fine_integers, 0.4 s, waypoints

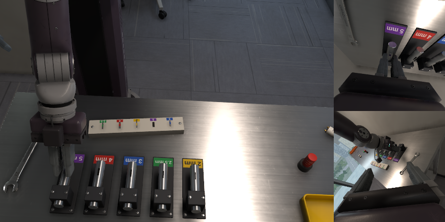R 358 -84 984, 53 76 -39, 65 -65 -38, 94. L 532 90 860, 50 0 -86, 0 100 0, 14. Camera 803 285 1443, -60 3 -80, -2 100 5
35817,-8419,98440,-20777,-5672,-10983,9400,53183,9008,85959,-7,26137,13,1421

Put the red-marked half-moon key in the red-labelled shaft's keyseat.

35848,-8470,98371,-20778,-5676,-10984,9400,53165,9057,86356,-11,26178,-74,1914
